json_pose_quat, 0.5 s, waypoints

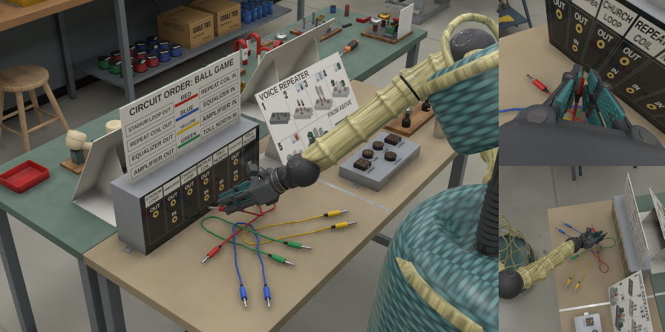R 818 -129 109, 66 52 -55, 62 -78 0, 14. Camera -275 743 1139, 63 -55 -55, -66 -75 0
{"arm": {"position": [0.818, -0.129, 0.109], "rotation": [0.156, -0.831, -0.289, -0.449], "gripper": 0.014}}

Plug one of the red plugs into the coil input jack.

{"arm": {"position": [0.818, -0.156, 0.111], "rotation": [0.068, -0.870, -0.129, -0.471], "gripper": 0.000}}
